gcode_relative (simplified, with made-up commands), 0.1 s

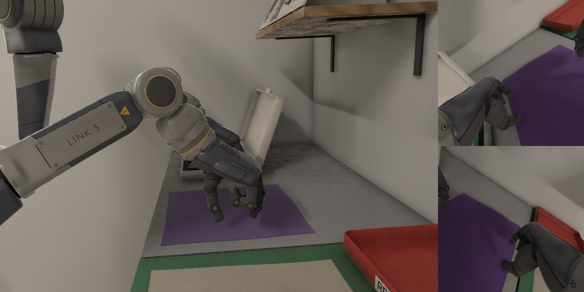R 447 9 37, 0 15 -99, 100 2 0, 25, tips 15 18 124, 15 74 125, 6 43 74, -10 40 66, -22 39 60. L 443 213 36, 0 -12 -99, -100 -3 0, 25, tips 15 -19 124, 15 -75 126, 6 -43 74, -10 -40 66, -21 -39 59. Base. Camera 396 -544 274, 5 97 -22, 100 -6 -5

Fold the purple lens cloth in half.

T1 G91 G1 X-0.4 Y-0.1 Z-2.2 A0.0 B0.0 C0.0 S25.0
T2 G91 G1 X-0.4 Y-0.2 Z-2.2 A0.0 B0.0 C0.0 S25.6
